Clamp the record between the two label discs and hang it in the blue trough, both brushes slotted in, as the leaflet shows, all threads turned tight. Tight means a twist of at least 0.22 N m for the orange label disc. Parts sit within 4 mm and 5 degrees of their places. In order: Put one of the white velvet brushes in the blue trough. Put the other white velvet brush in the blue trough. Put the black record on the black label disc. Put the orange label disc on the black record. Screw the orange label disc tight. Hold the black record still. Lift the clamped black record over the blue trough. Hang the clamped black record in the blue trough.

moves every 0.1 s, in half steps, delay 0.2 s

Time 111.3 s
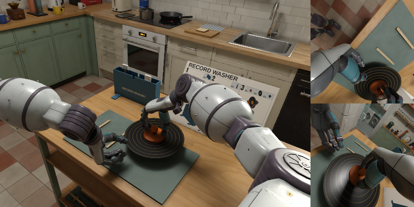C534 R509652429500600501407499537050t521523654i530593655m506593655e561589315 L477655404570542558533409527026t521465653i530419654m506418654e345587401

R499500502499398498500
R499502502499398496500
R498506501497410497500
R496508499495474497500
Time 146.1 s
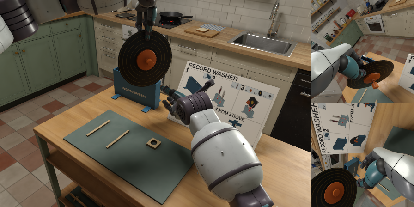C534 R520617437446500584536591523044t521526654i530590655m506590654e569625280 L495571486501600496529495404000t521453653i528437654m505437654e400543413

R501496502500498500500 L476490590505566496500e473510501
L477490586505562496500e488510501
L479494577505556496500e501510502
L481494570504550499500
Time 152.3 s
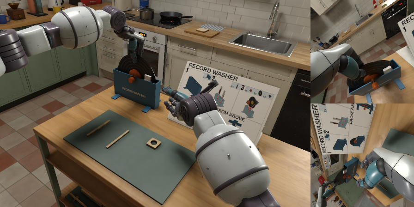C534 R520617436446500584535591523044t521526654i530590655m506590654e570625280 L483615521504600503442504418000t521452653i528436654m506436654e389570415

Lm501499500
Li500499500
Lt500500499m500499500
Lt500502500i500498500m500497500
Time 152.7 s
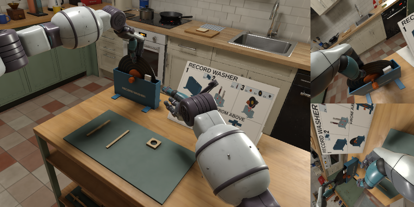C534 R520617436446500584535591523044t521526654i530590655m506590654e570625280 L483615521504600503442504418000t521455653i528434655m506434654e389570415

Lt500506500i500491500m499491500
Lt501510500i501488500m500489500
Lt501511500i501487500m500488500
Lt501509500i501490500m500490500
Lt500504500
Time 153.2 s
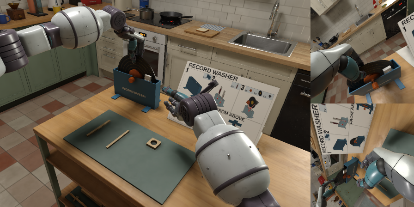C534 R520617436446500584535591523044t521526654i530590655m506590654e570625280 L483615521504600503442504418017t521462653i529424654m506425654e389570415

Lt500501500
hold
hold
hold
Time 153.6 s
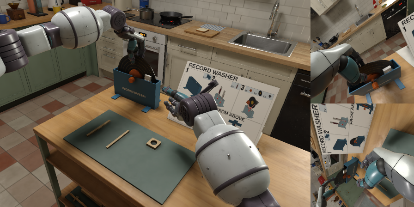C534 R520617436446500584535591523044t521526654i530590655m506590654e570625280 L483615521504600503442504418031t521468653i529417654m506417654e389570415

L500496500
L500478500
L499458498
L490438495
L480430489
L465434481
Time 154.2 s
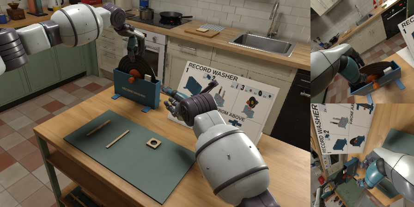C534 R520616436446500584535591523044t521526654i530590655m506590654e570625280 L483610521504600503442504418031t521468653i529417654m506417654e388567415

L455446475
L456458477e446482493
L466468483e461484495
L483484490e480490497
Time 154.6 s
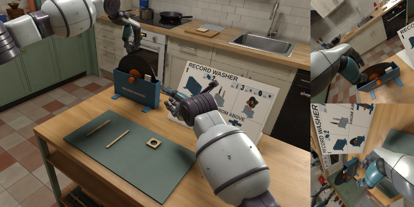C534 R520617436446500584535591523044t521526654i530590655m506590654e570625280 L476597517504600503442505418031t521468653i529417654m506417654e378563414

hold
hold
hold
hold
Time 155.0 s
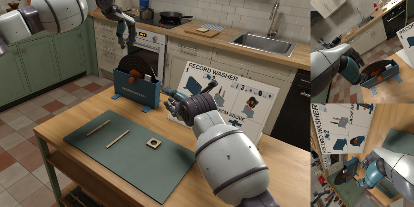C534 R520617436446500584535591523044t521526654i530590655m506590654e570625280 L473594515504600503442505419031t521468653i529417654m506417654e375562413

hold
hold
L500500500
hold
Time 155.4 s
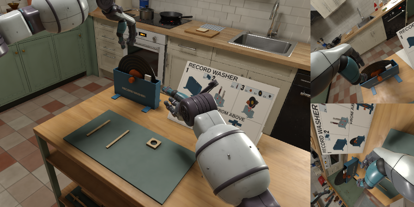C534 R520616436446500584536591523044t521526654i530590655m506590654e570625280 L473594515504600503442504418031t521468653i529417654m506417654e375562413

hold
hold
hold
hold
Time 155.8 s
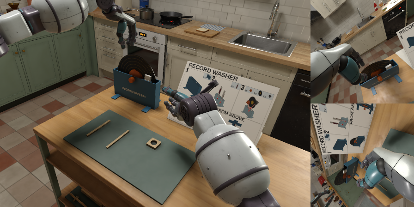C534 R520617436446500584535591523044t521526654i530590655m506590654e570625280 L473594515504600503442504418031t521468653i529417654m506417654e375562413

hold
hold
hold
hold
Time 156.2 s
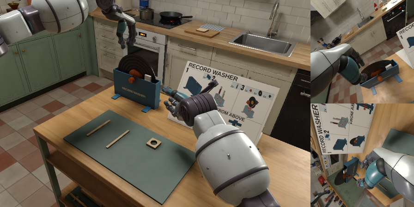C534 R520616436446500584535591523044t521526654i530590655m506590654e570625280 L473594515504600503442504418031t521468653i529417654m506417654e375562413

done
